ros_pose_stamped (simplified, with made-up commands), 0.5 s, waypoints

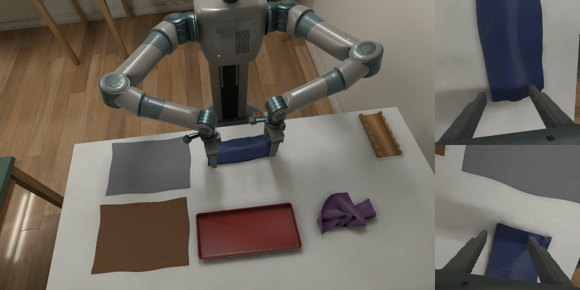R 573 -155 894, 0 0 -100, -100 -9 0, 79. L 552 100 896, 0 0 -100, -100 -9 0, 84. Base. Camera 1136 -133 1934, -51 1 -86, 11 99 -6
right_pose: {position: {x: 0.5733, y: -0.1548, z: 0.8942}, orientation: {x: -0.740, y: 0.673, z: 0.002, w: 0.002}}
right_gripper: {position: 0.0793}
left_pose: {position: {x: 0.5522, y: 0.1001, z: 0.8956}, orientation: {x: -0.738, y: 0.675, z: -0.001, w: 0.002}}
left_gripper: {position: 0.0836}
base: {forward: 0.0000, left: 0.0000, turn_left: 0.000}

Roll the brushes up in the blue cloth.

right_pose: {position: {x: 0.5732, y: -0.1556, z: 0.8717}, orientation: {x: -0.740, y: 0.673, z: 0.001, w: 0.002}}
left_pose: {position: {x: 0.5524, y: 0.1003, z: 0.8739}, orientation: {x: -0.738, y: 0.675, z: -0.002, w: 0.002}}
base: {forward: 0.0000, left: -0.0001, turn_left: 0.000}
